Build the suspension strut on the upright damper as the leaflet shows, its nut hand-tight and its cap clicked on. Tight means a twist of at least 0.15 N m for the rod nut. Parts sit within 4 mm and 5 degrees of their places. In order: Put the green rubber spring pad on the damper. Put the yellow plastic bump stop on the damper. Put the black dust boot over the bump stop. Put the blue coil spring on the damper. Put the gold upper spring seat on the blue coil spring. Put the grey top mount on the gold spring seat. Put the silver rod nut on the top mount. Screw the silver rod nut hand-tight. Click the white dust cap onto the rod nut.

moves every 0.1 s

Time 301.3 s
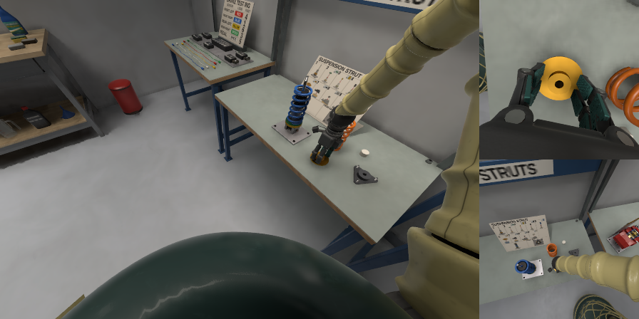C550 R600655385501600500583500556060e594493329

R500500500500500500468
hold
hold
hold
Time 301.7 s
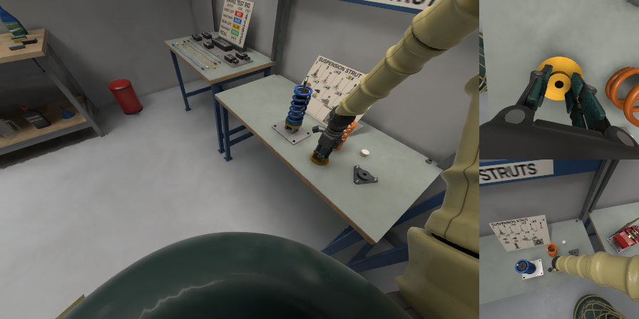C550 R600656385501600500583500556035e594493329

hold
hold
hold
R499499500500500500490
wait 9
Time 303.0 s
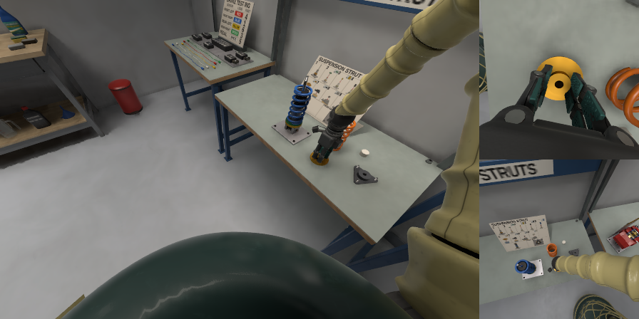C550 R600656385501600500583500556035e594493329

R500494499
R500487499
R499477500500500501500
R499467502
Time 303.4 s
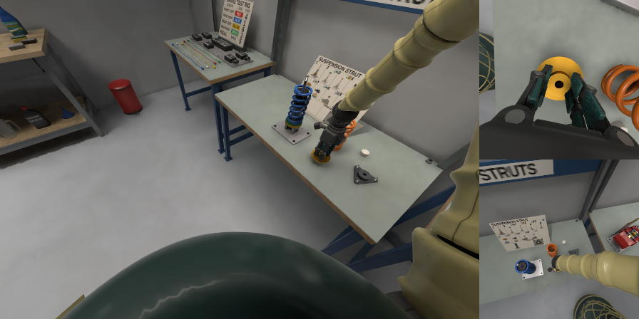C550 R600649385500600500583500556035e594489325

R499457502
R498450503
R497447505
R496447508
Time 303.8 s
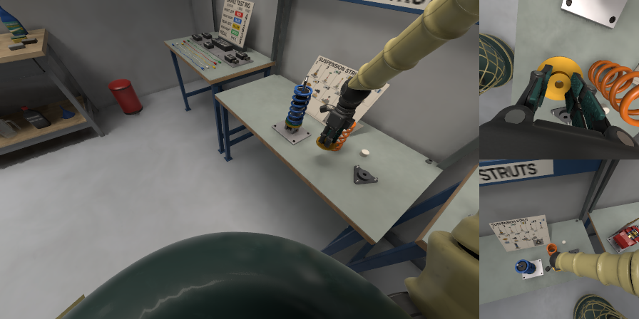C550 R599627387500600500583500556035e593478314

R496448510
R495449511
R493449514
R491449517
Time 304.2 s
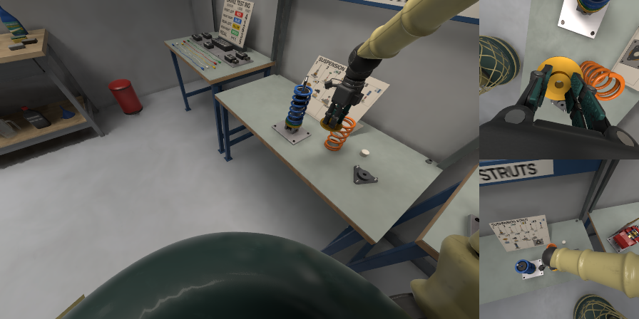C550 R596605392500600500583500556035e590469304

R489452520
R488455524
R487458529
R484462533
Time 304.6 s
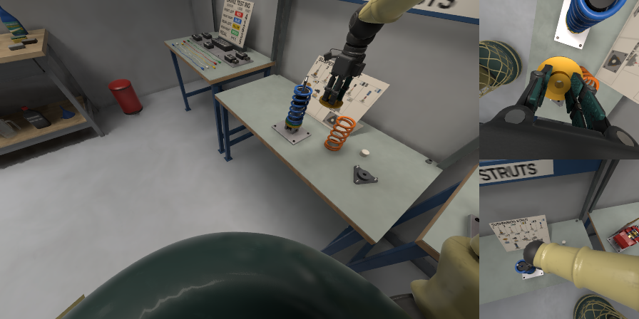C550 R591586404500600500583501556035e586466301

R482467536
R480471539
R479475541
R479478542
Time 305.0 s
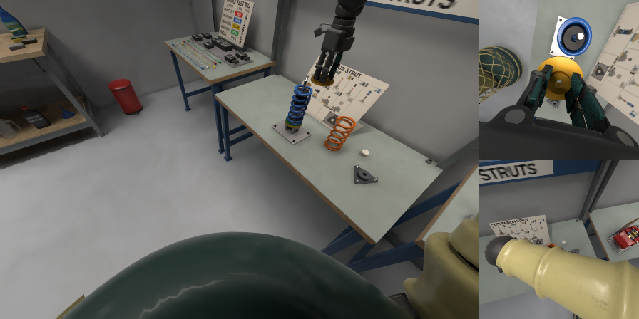C550 R583573421500600499583501556035e580470309

R481482540
R483488536
R486497528
R489504520
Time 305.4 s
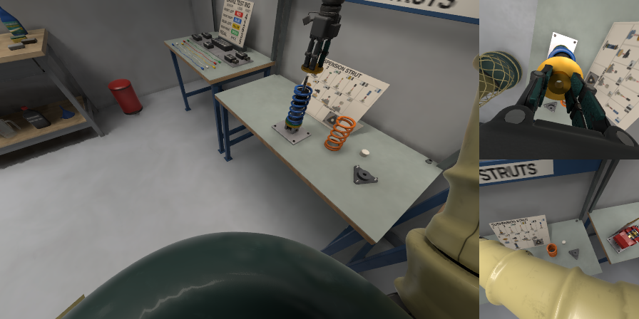C550 R577570435500600499583501556035e574478320

R494507511
R498508505
R500504501
hold
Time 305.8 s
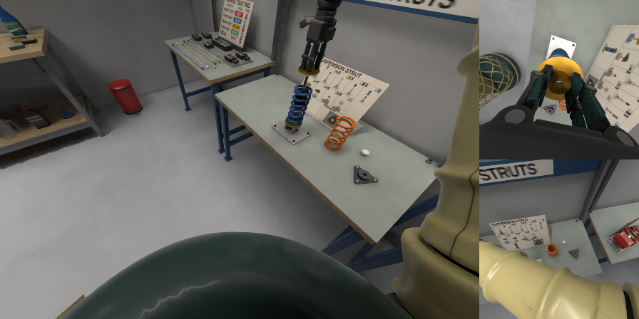C550 R576573438500600500583500556035e573481323

R499499499
hold
hold
hold
R500501500
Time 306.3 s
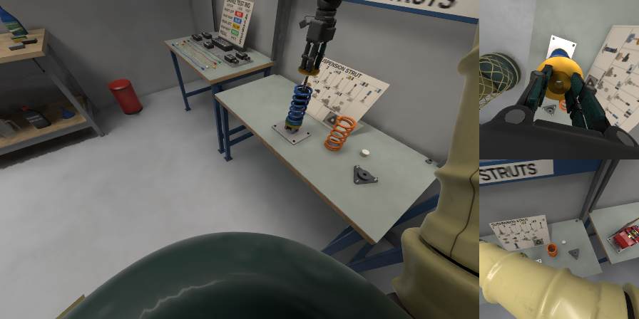C550 R575573438500600500583500556035e573480323

R501504500
R501508499
R501509499
R500509499
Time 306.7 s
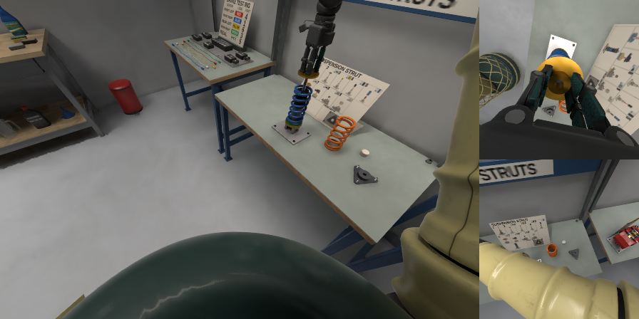C550 R576576437500600500583500556035e574481324

R499509500
R499511500
R500513500
R500516499
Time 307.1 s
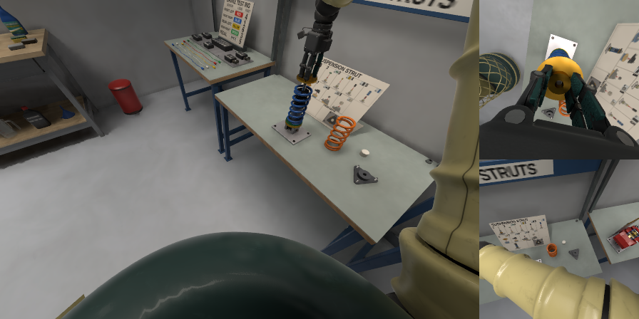C550 R576582437500600500583500556035e574483325

R500519499
R500520500
R500518500
R500513499
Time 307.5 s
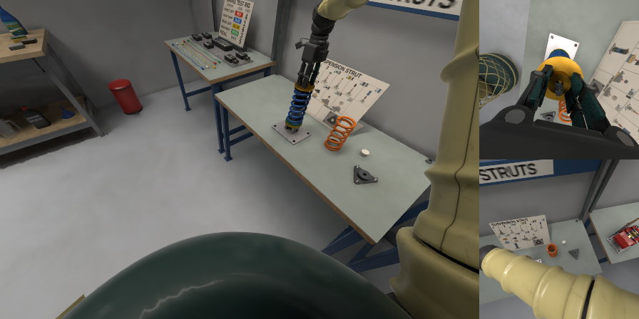C550 R576590437500600500583500556035e574485328

R499509499
R499505499
R500502500
hold
hold
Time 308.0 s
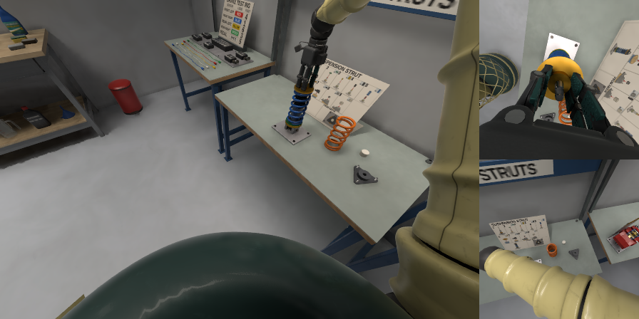C550 R576592437500600500583500556035e574486328

R500501500500500500525
hold
hold
hold
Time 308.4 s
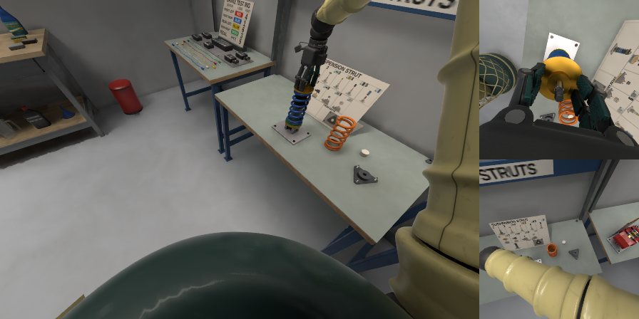C550 R576593437500600500583500556061e574486328

hold
hold
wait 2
R499494499500500500503
R500487499
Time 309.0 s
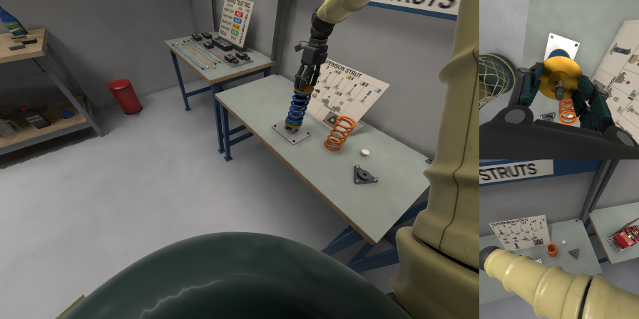C550 R576591437500600500583500556064e574486328

R502476497
R506469492500501499500
R515469482500503499500
R524474472500506500500
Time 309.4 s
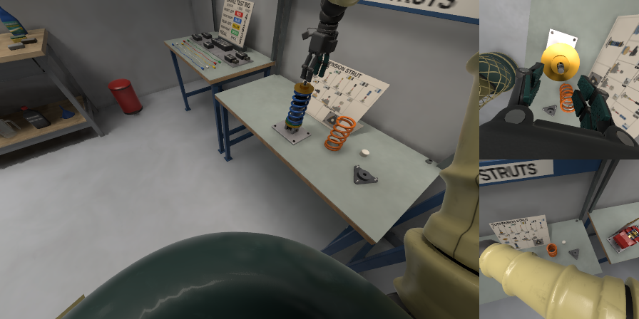C550 R581579432501600500585499553063e575480322

R531489464500510500500
R534504461499513500500
R533515461499514500500
R533521462500513500500
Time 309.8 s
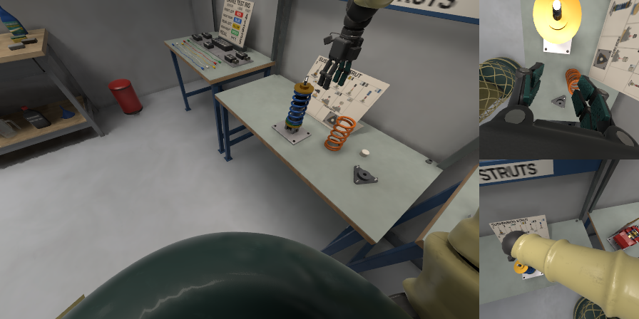C550 R595582415500600500593500536063e581471310

R532524464500513500500
R531526465499514500500
R530529465499514499500
R530530466500513499500
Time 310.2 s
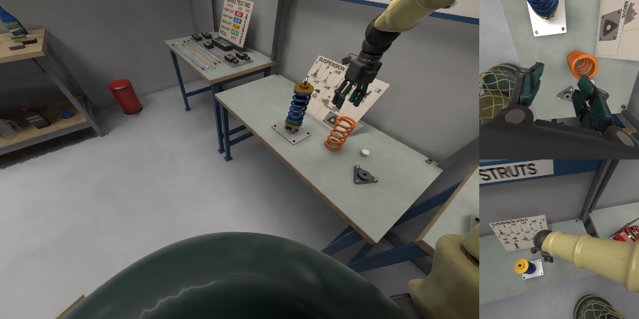C550 R608594399500600500599500516064e586468304

R529529466500513500500
R529530466500513500500
R528532467500513499500
R528533467499514499500
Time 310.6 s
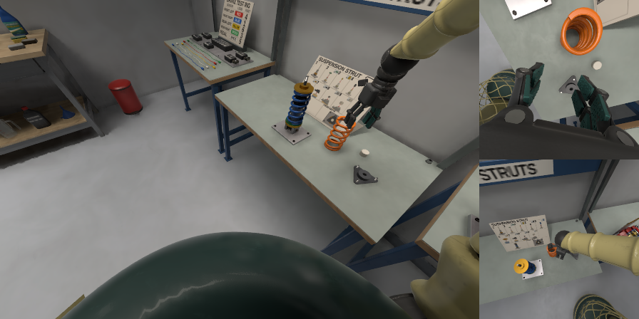C550 R621608385500600500600500496064e591468302

R528532468499514500500
R528533469500513500500
R527535468500513499500
R525536469500513499500
